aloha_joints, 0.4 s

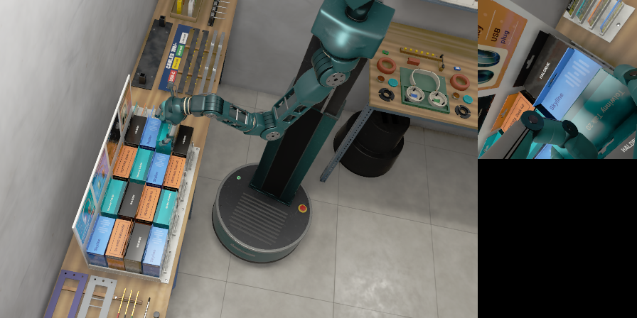R joints 56 16 112 -20 -58 -164, 331 -469 219, 15 -51 -85, -24 81 -53, 107, tips 0 28 102, 68 39 152, -68 39 153. Torso joints 796. Base. Camera 1162 0 1594, -52 -9 -85, -41 90 15
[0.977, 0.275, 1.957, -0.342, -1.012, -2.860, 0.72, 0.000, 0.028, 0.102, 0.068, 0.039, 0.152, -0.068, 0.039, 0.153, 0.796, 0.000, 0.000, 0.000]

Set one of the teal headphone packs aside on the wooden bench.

[1.037, 0.423, 2.123, -0.218, -1.300, -2.943, 0.62, 0.000, 0.028, 0.101, 0.060, 0.035, 0.154, -0.060, 0.035, 0.155, 0.797, 0.000, 0.000, 0.000]
